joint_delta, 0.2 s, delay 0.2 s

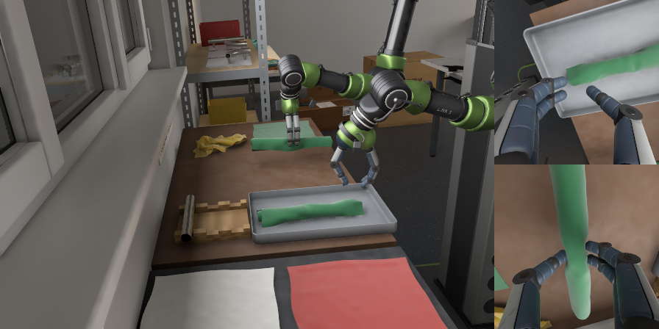R joints -15 6 105 -32 -115 -87, 475 -145 879, 0 17 -99, 1 99 17, 25, tips 0 -21 146, 12 21 147, -12 21 147. L joints 8 -21 132 18 -75 153, 378 231 898, 0 0 -100, 94 -34 0, 28, tips 0 23 145, 12 -22 147, -12 -22 147. Torso joints 656. Base. Camera 673 1185 1370, -3 -92 -39, -100 6 -7

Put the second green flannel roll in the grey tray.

R500500501500499499485t500517494i500487496m500486495 L500500500500500500501t500500500i500501500m500500500 B501517500
